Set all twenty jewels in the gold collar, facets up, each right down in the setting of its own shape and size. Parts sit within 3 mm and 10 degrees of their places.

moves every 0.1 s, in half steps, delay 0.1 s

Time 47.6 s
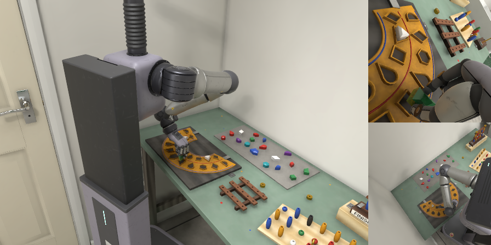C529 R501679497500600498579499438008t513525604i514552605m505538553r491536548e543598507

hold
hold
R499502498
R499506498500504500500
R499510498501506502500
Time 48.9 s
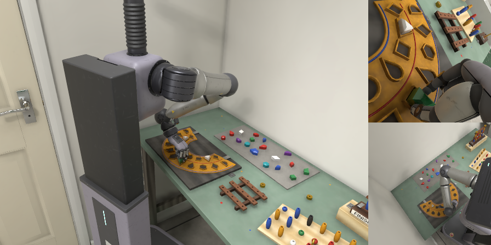C529 R500683497499600499576500436008t513525604i514552605m505538553r491536548e543601506

hold
Rt502510498i501492498
Rt500503499i500497499
Rt500499500i500501500
Rt500498500i500502500
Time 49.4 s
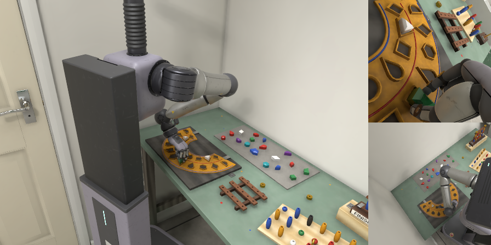C529 R500683497499600499576500436009t513524605i514552605m505538553r491536548e543601507

Rt500497500i500504500
Ri500504500
hold
hold
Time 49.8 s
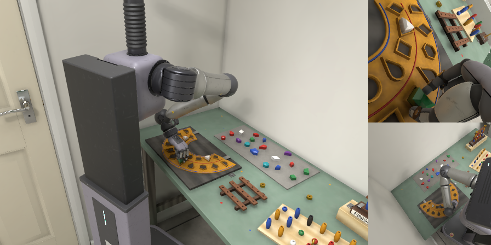C529 R500683497499600499576500436013t513521605i513556605m505538553r491536548e543601507

Rt500499500i500501500m500499503r500499502
Rm500499506r500499504
Ri499501500m500499506r500498505
R500498500m500500505r500499505
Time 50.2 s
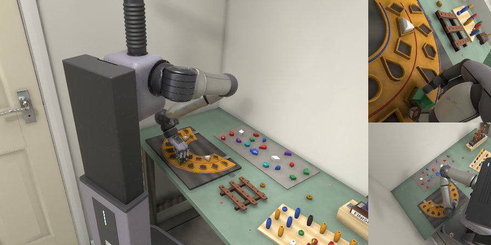C529 R500683497499600499576500436015t513520604i513558605m505537557r491535550e543601507

R500496500m500500504
R498488501m500500502r500500502
R500480500i500501500m500500502e507494496
R507472502500496500500r500500501
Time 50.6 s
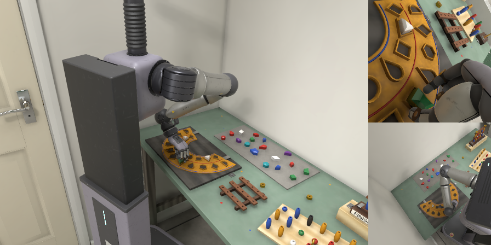C529 R500682497499600499576500436015t513520604i513558605m505536561r491534554e543601506

R519466506500492500500t500495500i500505500
R549466515500482500500t500493500i500507500
R583468523500470500500
R624478533501458497500t500496500
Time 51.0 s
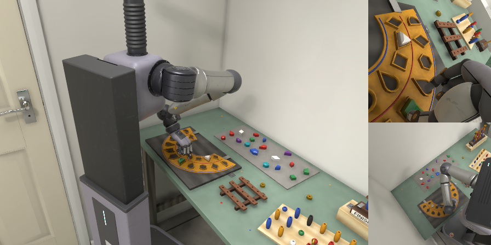C529 R505677499499600499580500440023t512515605i513564605m505536562r491534555e546597505

R652486541501448497500
R671492545501440497500
R680494548500438500500
R682494548500436500500
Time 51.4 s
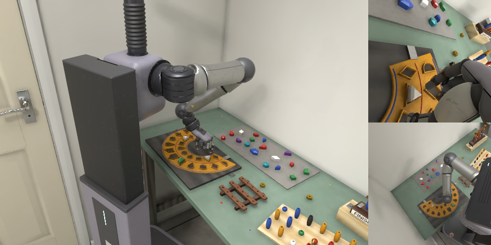C529 R529676505499600499594500465026t512513605i513566605m505536562r491534555e555583498

R684496549499436498500e538430416
R684498547501434497500e530446419
R682502548501436497500e524460427
R670506543502440499500
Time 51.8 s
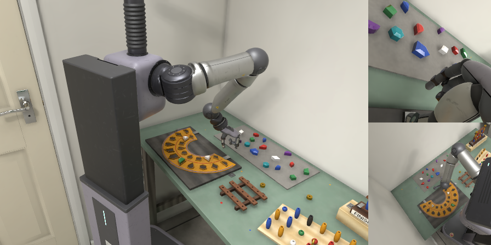C529 R558676513499600499600501499026t512513605i513566605m505536562r491534555e561570485

R652512539502446499500
R615516530499458498500
R578518521499470498500
R542516512
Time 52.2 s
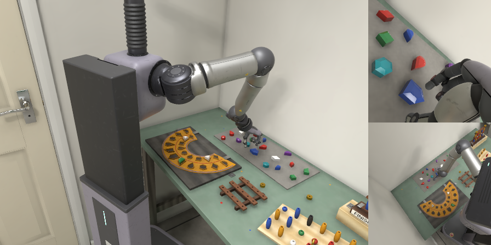C529 R581678519500600499596500527026t512513605i513566605m505536562r491534555e564568477

R519514506
hold
hold
hold
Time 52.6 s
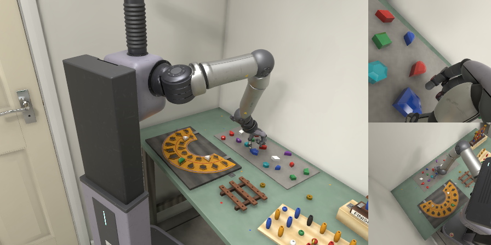C529 R585680520500600499595500531026t512513605i513566605m505536562r491534555e564570477

hold
R498508501502500499500
R496518501502498499500
R496526501
R496528499t500505500i500496500
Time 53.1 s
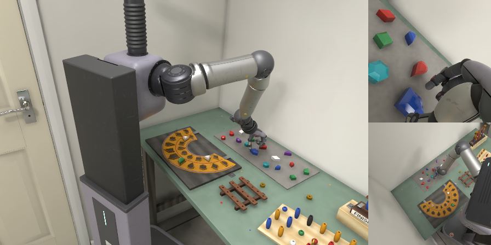C529 R585681520500600500595500532026t512513605i513566605m505536562r491534555e564571478

R498522501t500506500i500490500
R497516499t500506500i500495500
R498508501t500505500i500496500
Rt500504500i500497500
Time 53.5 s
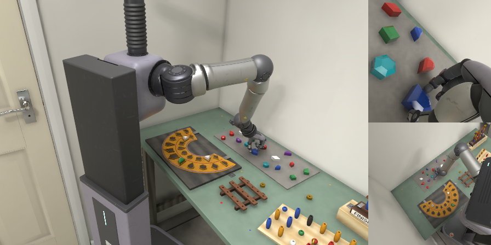C529 R585685520500600500595500532018t512518605i513559605m505536562r491534555e564575479

Rt500501500i500499500
Rt501506499i501494499m500500499r500500499
Rt501511497i501489497m500500497r500500497
Rt501512497i501488497
Rt501513497i502487497m500500497
Rm500500497r500500498
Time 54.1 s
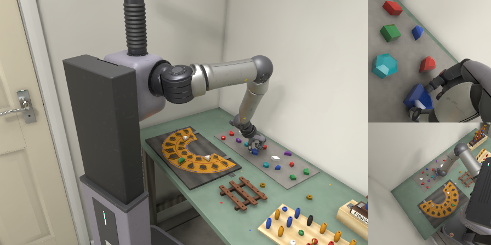C529 R585686520500600500595500532015t513520604i512558605m506536560r491534553e564575479

R498496501r500500498
R498486501m500500497r500500498
R497474499i501488497r500501498
R491460499500502500500
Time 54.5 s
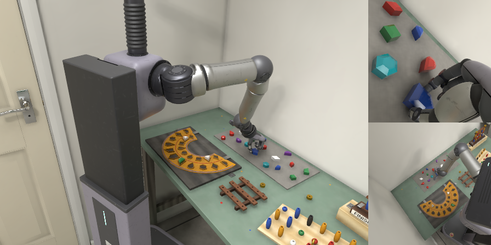C529 R585686520500600500595500532015t513520604i513558605m506536557r491534551e564575479

R480452496500508500500m500500498r500501498
R449452493500520500500e496464495
R418458489500534500500e494474506
R381468484500548500500m500501499r500501499
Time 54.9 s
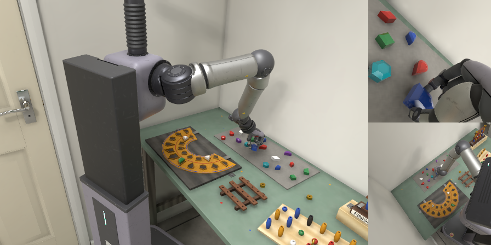C529 R582679520500600501596500529015t513520604i513558605m506536554r491535548e564569477

R355480480500560500500
R336490476500568500500
R327496474498570501500
R325498473498572501500
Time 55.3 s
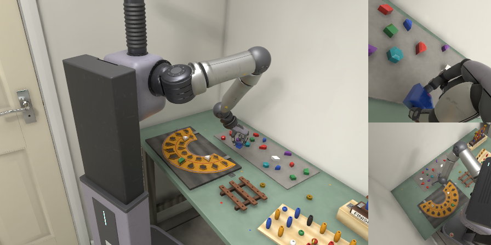C529 R562675517500600501600500499015t513520604i513558605m506537553r491536548e562569483

R323498474498572501500
R323500474500572500500
R323500474500572500500
R323502474500572500500
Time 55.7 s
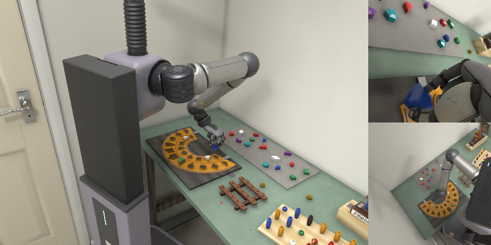C529 R535675513500600501592500461015t513520604i513558605m506537553r491536547e556578496

R326502475498572501500
R336506476499568503500
R352510479499560503500
R387514484501546502500e451564524
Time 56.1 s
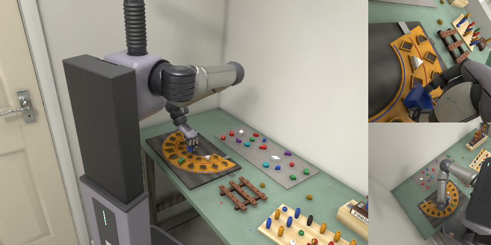C529 R507676509501600501570500429015t513520604i513558605m506537553r491536547e546590507

R423516490500532500500
R458514493500518500500
R480510496
R491506499501504502500
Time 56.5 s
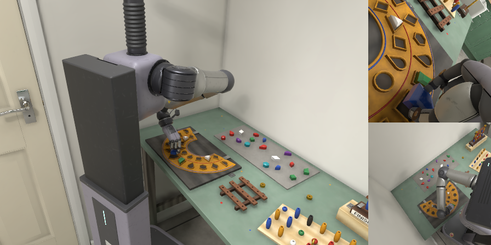C529 R493678507501600501553500415015t513520604i513558605m506537553r491536547e539599510

hold
hold
hold
R500500500
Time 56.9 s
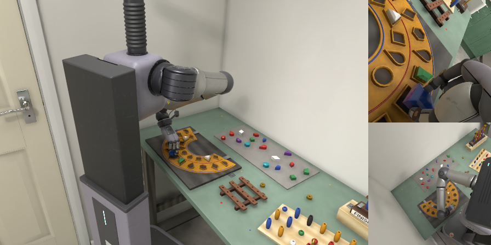C529 R492679506500600501552501414015t513520604i513558605m506537553r491536547e539600510

R500504500
R500508500498500501500
R500512500
R500512500
R500514500498500501500
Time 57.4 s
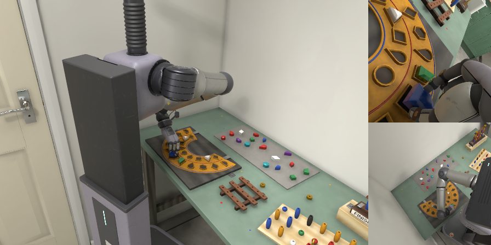C529 R492680506500600500552500414015t513520604i513558605m506537553r491536547e539601510

R500514500
R500514500
R500512500
R497508499
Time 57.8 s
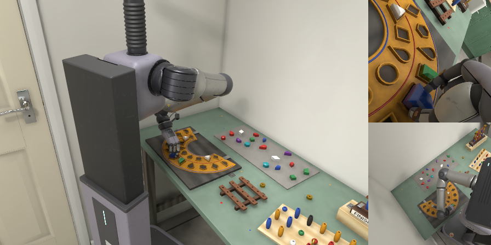C529 R492682507500600499552500414015t513520604i513558605m506537553r491536547e538602510

R497504499
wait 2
Rt501506499i501494499
Rt500501500i500499500
Rt500499500i500502500
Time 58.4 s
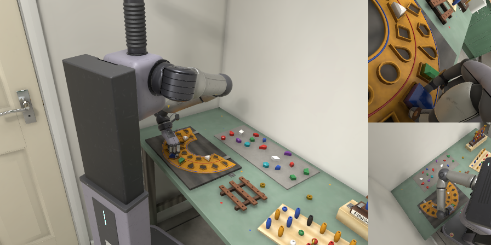C529 R492683506500600499552499414015t513520604i513558605m506537553r491536547e538602510

R500502500t500498500i500503500
Rt500497500i500504500
Rt500497500
Rt500497500i500503500
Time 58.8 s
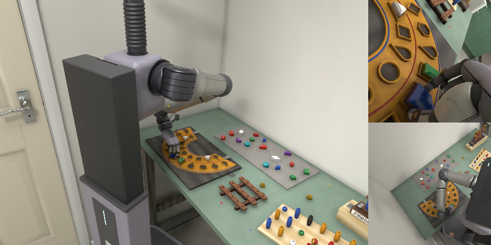C529 R492683506500600499552500414019t513517605i513561605m506537553r491536547e538602510

Ri500501500
Rm500499504r500499504
Rm500500505r500498505
Rm500500505r500498506
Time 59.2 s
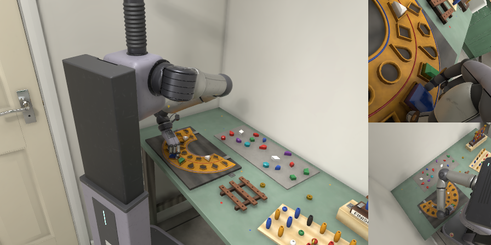C529 R492683506500600499552500414023t512515605i513563605m506537555r491535550e538602510

R498498501i500501500m500500505
R498492501r500500503
R498484501m500500503
R503476501
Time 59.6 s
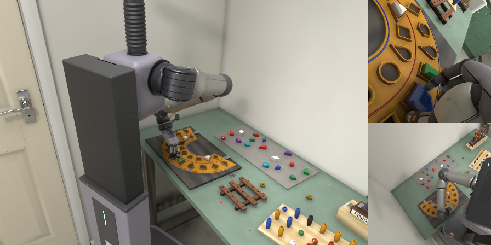C529 R492683507500600499552500414023t512515605i513564605m506537561r491534555e538602510

R509468503500496500500
R530464515500482500500t500505500i500496500
R560466529500466500500
R595472547500446500500i500496500
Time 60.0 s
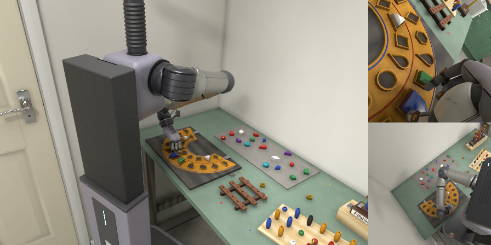C529 R494678508499600499556500417020t513517605i513562605m506537562r491534555e540599510

R627482561500428500500t500504499i500496499
R650488571499416498500t500501500i500499500
R662494577499408498500t500504499i500497500
R667496580501406497500t500499500i500501500
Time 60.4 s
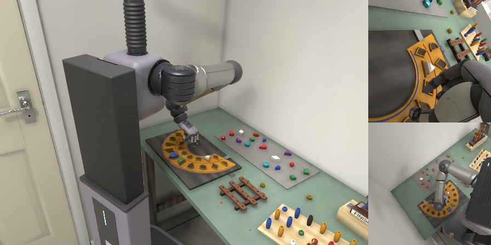C529 R514675517499600499583500444015t513521604i513559605m506537562r491534555e546588507

R670496581502404499500e549434444
R669498579502404499500i500501500
R669500579501402497500
R662504575501406497500
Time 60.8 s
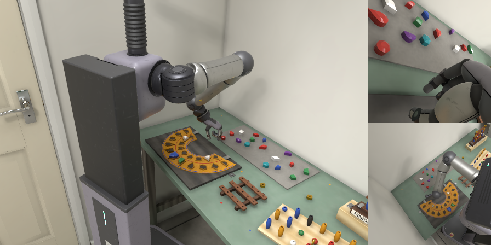C529 R541676530499600500600501492016t513520604i513559605m506537562r491534555e553577499

R651508570501414497500
R624514558499428498500
R592518542499448498500
R555518526500466500500
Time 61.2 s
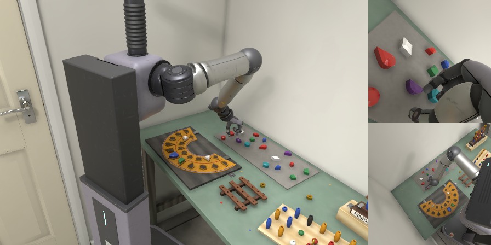C529 R564677541500600499593500537016t513520604i513559605m506537562r491534555e558572492

R527516512
R510510505
R503506501502498499500
hold
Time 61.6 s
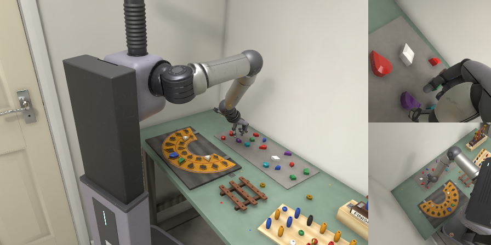C529 R569680543500600499589500546016t513520604i513559605m506537562r491534555e559574491

hold
hold
R498508501500496500500
R497518499500492500500
R497526499500492500500
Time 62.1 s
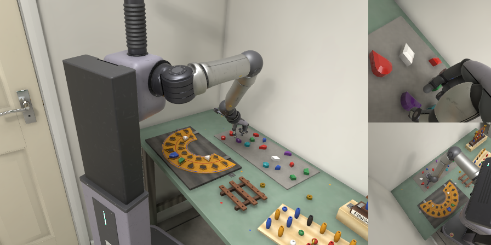C529 R569680544500600500588500547016t513520604i513559605m506537562r491534555e559574491

R497528499500492500500t500503500i500498500
R498524501t500510500i500490500
R498518501t500504500i500497500
hold
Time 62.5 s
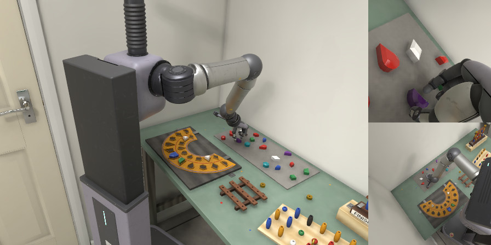C529 R569685543500600500586500550011t513523604i513556605m506537562r491534555e559578491

Rt500499500i500497500
Rt500504499i500494499m500500499
Rt501510498i501490498m500500497r500500498
Rt500499500i500501500m499500500r501500500
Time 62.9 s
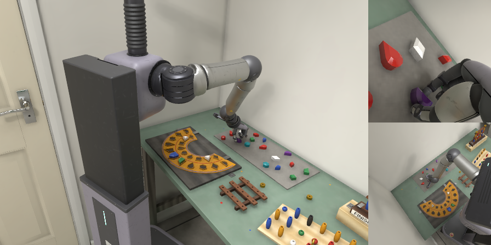C529 R569686544500600500586500551007t513525604i513552605m506537562r491534555e559579492

Rt501503499i501496499
Rt501508497i502491497m500500499r500500498
Rt501512496i502488496m500500497
R497496499t501511497
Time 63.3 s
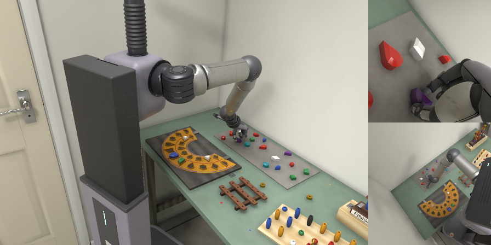C529 R569686544500600500586500551005t513526604i514551605m505537561r492534554e559579492

R497486499m500500497r500500498
R497474499499502498500r500500498
R494460502499506498500m500500497r500500498
R489452504500514500500r500500498e501470496
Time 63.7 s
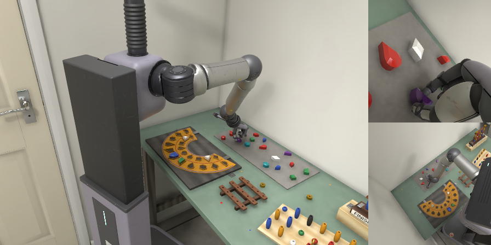C529 R569685543500600500586500551005t513527604i514550605m505537558r492534551e559578491

R475452508500532500500
R461456511500554500500m500500498r500501498
R442468517500578500500
R428480519500598500500
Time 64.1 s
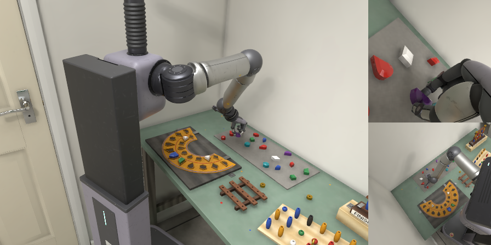C529 R567678544500600500593500538005t513527604i514550605m505537555r492534549e558573492

R418490520500610500500m500501498r500501498
R415496522500616500500
R413498522500618500500
R412498520498618501500
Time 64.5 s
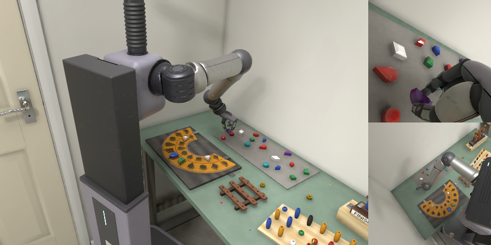C529 R556675548500600501598500482005t513527604i514550605m505538553r491536547e551577503

R412500520498618501500
R414498520498618501500
R415500522500618500500
R415498522501618502500
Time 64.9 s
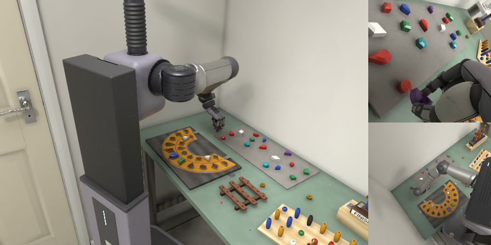C529 R543675551501600501567500426005t513527604i514550605m505538553r491536547e541587511

R415500522501618502500
R416498521501618502500
R416498521502618499500
R418498520502618499500
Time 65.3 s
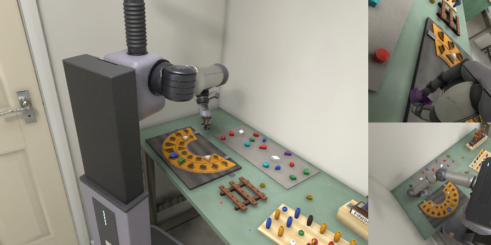C529 R529675555500600501508501400005t513527604i514550605m505538553r491536547e533595515

R419500522502618499500
R420502520501616502500
R425506521501610502500
R432510518503598501500
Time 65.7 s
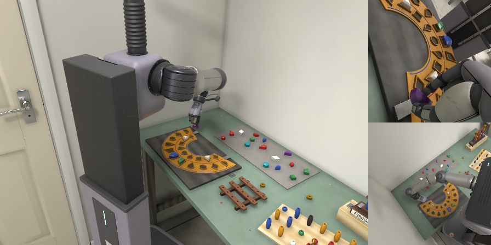C529 R516675558501600501447502416005t513527604i514550605m505538553r491536547e533598514

R447512513503576501500t503511497i501490497
R463512510503552501500
R478512505
R490510501500514500500
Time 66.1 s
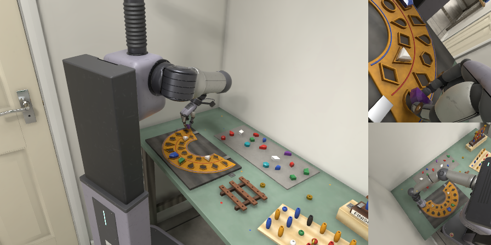C529 R507677561501600501414502448005t514527604i513551605m505538553r491536547e538600511

hold
Rt500510497i502489496
hold
hold
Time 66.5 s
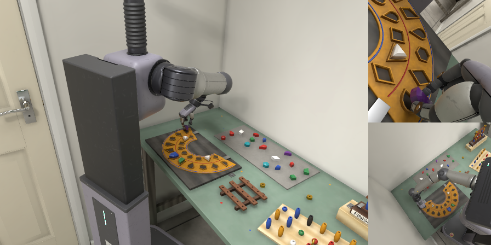C529 R506679561501600501411502454005t514528604i513551605m505538553r491536547e538601510

R498502501502498499500
R498506501502496499500
R498510501504494499500
R497512499504494499500
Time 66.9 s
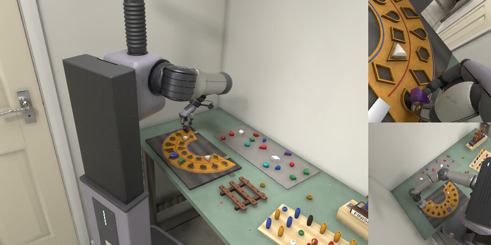C529 R506679561501600502412502453005t514527604i514551605m505538553r491536547e538601510

R497512499503494497500
R499512498
R500512500
R500514500
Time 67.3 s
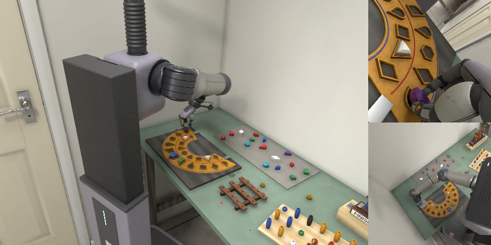C529 R506681561502600503413504450005t514527604i514551605m505538553r491536547e537602511

hold
R497506499
hold
hold
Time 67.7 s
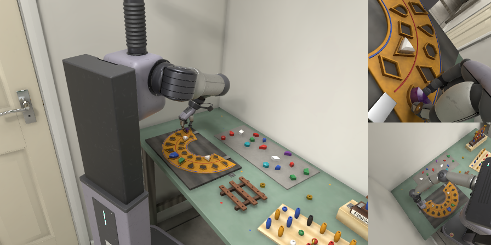C529 R506683561503600503413504450005t514527604i514551605m505538553r491536547e536603511

Rt500505498i500495498
Rt499500500i500500501
Rt500499500i500502500
Rt500498500i500503500
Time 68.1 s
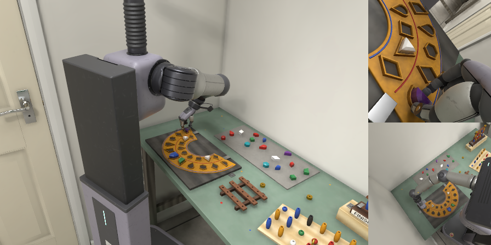C529 R506683561503600503413504450006t513526604i513551605m505538553r491536547e536603511

Rt500498500i500503500
R498500501t500498500i500502500
hold
hold
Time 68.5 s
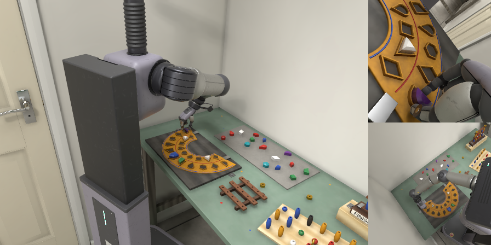C529 R506683561503600503413504450010t513524604i513554605m505538553r491536547e536603511

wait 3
R499496498
R499492498
R499484498i500501500m500499502r500499502
R504476499500504500500t500499500m500499505r500499504
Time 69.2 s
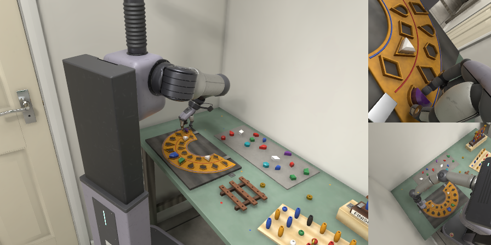C529 R506683561503600503413504450011t513523604i513555605m505538553r491536547e536603511

R511468496501510502500i499502500m500498506r500498506
R539466489501526502500t499493500i499507500m500499506r500499505
R573466480501548502500m500500504r500499504
R620474467499576503500m500501503r500500503
